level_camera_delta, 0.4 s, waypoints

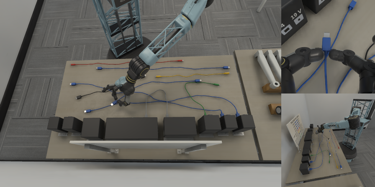R -212 907 331, -56 74 -38, -61 -6 79, 8, tips 0 -20 159, 30 94 176, 0 11 162, -30 95 176. Base. Camera 976, -7 92 38, 100 7 0

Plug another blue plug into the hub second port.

R541499492498454499492t500517489m500473481r500500500 B500500500
